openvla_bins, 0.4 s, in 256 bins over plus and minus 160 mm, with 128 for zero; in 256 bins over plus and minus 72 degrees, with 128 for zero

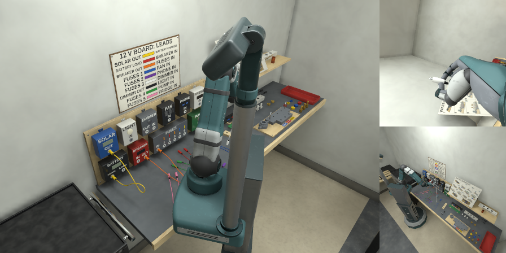R 254 -358 1376, -30 -89 36, 94 -20 28, 2, tips 17 34 107, 19 57 107, 7 45 62. Base. Camera 1951, 0 -82 -57

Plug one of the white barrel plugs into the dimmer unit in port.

128 83 96 128 128 128 1 128 128 128 128 128 128 128 128 128 128 128 128
